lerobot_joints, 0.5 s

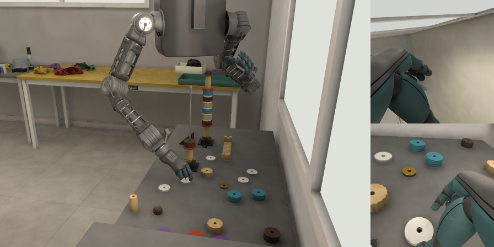R joints 2 31 -28 83 65 -40 -20, 438 -172 35, -17 35 -92, 89 46 0, 37, tips 15 11 125, 15 83 126, 6 44 74, -10 40 66. L joints -52 5 6 134 149 -71 -20, 207 154 492, -18 -76 63, -96 -2 -29, 96, tips 15 12 123, 21 -106 124, 4 -106 125, -13 -107 122. Torso joints 497. Base. Camera 1545 -536 695, -89 30 -34, 31 95 1
{"right_j1.pos": 1.9, "right_j2.pos": 30.9, "right_j3.pos": -28.3, "right_j4.pos": 83.0, "right_j5.pos": 65.4, "right_j6.pos": -39.5, "right_j7.pos": -19.8, "right_grip.pos": 39, "right_thumb_x.pos": 15.2, "right_thumb_y.pos": 10.9, "right_thumb_z.pos": 124.6, "right_index_x.pos": 15.0, "right_index_y.pos": 83.0, "right_index_z.pos": 125.5, "right_middle_x.pos": 6.4, "right_middle_y.pos": 43.7, "right_middle_z.pos": 74.3, "right_ring_x.pos": -9.9, "right_ring_y.pos": 40.3, "right_ring_z.pos": 66.4, "left_j1.pos": -52.5, "left_j2.pos": 5.1, "left_j3.pos": 6.0, "left_j4.pos": 133.9, "left_j5.pos": 148.7, "left_j6.pos": -71.3, "left_j7.pos": -20.1, "left_grip.pos": 100, "left_thumb_x.pos": 15.0, "left_thumb_y.pos": 12.0, "left_thumb_z.pos": 123.1, "left_index_x.pos": 21.1, "left_index_y.pos": -105.7, "left_index_z.pos": 124.2, "left_middle_x.pos": 4.0, "left_middle_y.pos": -106.2, "left_middle_z.pos": 125.3, "left_ring_x.pos": -12.5, "left_ring_y.pos": -106.9, "left_ring_z.pos": 121.5, "t1.pos": 496.8, "forward.pos": 0.0, "left.pos": 0.0, "turn_left.pos": 0.0}

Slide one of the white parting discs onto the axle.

{"right_j1.pos": 1.6, "right_j2.pos": 29.8, "right_j3.pos": -28.9, "right_j4.pos": 82.1, "right_j5.pos": 64.7, "right_j6.pos": -38.4, "right_j7.pos": -20.2, "right_grip.pos": 39, "right_thumb_x.pos": 15.3, "right_thumb_y.pos": 10.7, "right_thumb_z.pos": 124.5, "right_index_x.pos": 15.1, "right_index_y.pos": 83.2, "right_index_z.pos": 125.5, "right_middle_x.pos": 6.7, "right_middle_y.pos": 43.7, "right_middle_z.pos": 74.0, "right_ring_x.pos": -9.8, "right_ring_y.pos": 40.3, "right_ring_z.pos": 65.9, "left_j1.pos": -52.4, "left_j2.pos": 5.1, "left_j3.pos": 6.0, "left_j4.pos": 133.9, "left_j5.pos": 148.7, "left_j6.pos": -71.3, "left_j7.pos": -20.1, "left_grip.pos": 100, "left_thumb_x.pos": 15.0, "left_thumb_y.pos": 12.0, "left_thumb_z.pos": 123.1, "left_index_x.pos": 21.1, "left_index_y.pos": -105.6, "left_index_z.pos": 124.2, "left_middle_x.pos": 4.0, "left_middle_y.pos": -106.2, "left_middle_z.pos": 125.3, "left_ring_x.pos": -12.6, "left_ring_y.pos": -106.9, "left_ring_z.pos": 121.5, "t1.pos": 496.9, "forward.pos": 0.0, "left.pos": 0.0, "turn_left.pos": 0.0}
